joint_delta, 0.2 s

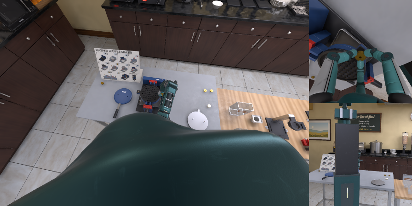R joints 35 18 81 21 -62 160, 497 -221 132, 7 12 -99, -96 27 -4, 22, tips 0 -19 152, 16 9 151, -17 10 152. Torso joints 829. Base. Camera 88 -18 902, 41 -13 -90, -30 -95 0

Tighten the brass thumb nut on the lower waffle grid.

R497500500495500505485t500514493i487490492m514489491 B500500500
